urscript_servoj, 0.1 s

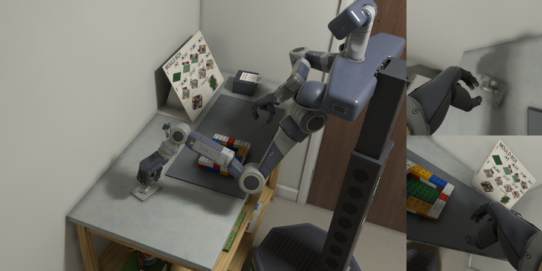R joints 20 68 -98 127 31 -104 98, 350 -26 132, 0 1 -100, 100 2 0, 40, tips 15 20 124, 24 75 126, 6 74 125, -10 40 66, -21 39 60. L joints 50 40 -33 76 1 -80 35, 538 504 75, -1 0 -100, -61 -79 1, 24, tips 15 -28 124, 24 -66 126, 6 -66 125, -10 -40 66, -21 -39 59. Torso joints 604. Base. Camera -300 1440 1269, 43 -66 -62, -83 -56 3
servoj([0.3549, 1.1917, -1.7035, 2.2086, 0.5411, -1.8177, 1.7149]) # right
rq_move(150) # right
set_thumb([0.015, 0.020, 0.124]) # right
set_index([0.024, 0.075, 0.126]) # right
set_middle([0.006, 0.074, 0.125]) # right
set_ring([-0.010, 0.040, 0.066]) # right
set_little([-0.021, 0.039, 0.060]) # right
servoj([0.8779, 0.7021, -0.5844, 1.3300, 0.0157, -1.3920, 0.6068]) # left
rq_move(193) # left
set_thumb([0.015, -0.028, 0.124]) # left
set_index([0.024, -0.066, 0.126]) # left
set_middle([0.006, -0.066, 0.125]) # left
set_ring([-0.010, -0.040, 0.066]) # left
set_little([-0.021, -0.039, 0.059]) # left
set_torso([0.604])
set_base([0.000, 0.000, 0.0000])

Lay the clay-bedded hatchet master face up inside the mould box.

servoj([0.4347, 1.1784, -1.7763, 2.2326, 0.4937, -1.7801, 1.7242]) # right
rq_move(149) # right
set_thumb([0.015, 0.019, 0.124]) # right
set_middle([0.007, 0.074, 0.125]) # right
set_little([-0.021, 0.040, 0.059]) # right
servoj([0.7407, 0.7799, -0.5749, 1.1714, -0.0714, -1.4010, 0.8270]) # left
rq_move(192) # left
set_thumb([0.015, -0.027, 0.124]) # left
set_index([0.024, -0.067, 0.126]) # left
set_ring([-0.010, -0.040, 0.067]) # left
set_little([-0.021, -0.040, 0.059]) # left
